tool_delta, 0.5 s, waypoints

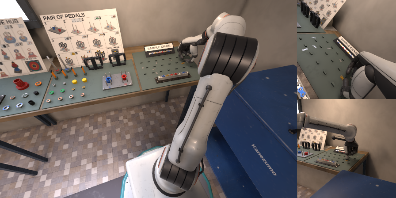R 233 490 717, -6 100 0, -56 -3 83, 6, tips 25 47 154, 26 86 156, 9 62 105, -14 57 94, -30 55 85. Base. Camera 510, -1 78 62, 100 1 0

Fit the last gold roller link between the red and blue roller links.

R507502523500500500501t500500500i500500500m500500500r500500500l501500499 B500500500
